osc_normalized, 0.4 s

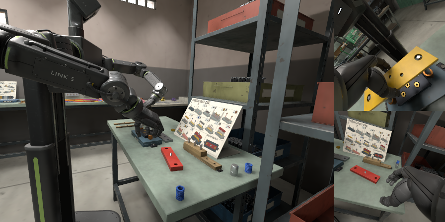R 402 -332 201, -8 43 -90, 98 19 0, 39, tips 12 14 105, 20 65 105, 5 65 105, -8 33 55, -18 33 50. L 375 162 153, -2 -2 -100, 92 39 -2, 50, tips 12 -5 105, 19 -68 105, 5 -68 105, -8 -36 47, -18 -35 43. Base. Camera 416 -845 372, 9 98 -18, 100 -9 4

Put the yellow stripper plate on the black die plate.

[0.000, 0.000, 0.000, 0.000, 0.000, 0.000, 0.05, 0.000, 0.000, 0.000, 0.000, 0.000, 0.000, 0.000, 0.000, 0.000, 0.000, 0.000, 0.000, 0.000, 0.000, 0.000, 0.000, 0.000, -0.116, 0.000, 0.000, 0.000, 0.12, 0.000, 0.000, 0.000, 0.000, 0.000, 0.000, 0.000, 0.000, 0.000, 0.000, 0.000, 0.000, 0.000, 0.000, 0.000, 0.000, 0.000, 0.000]
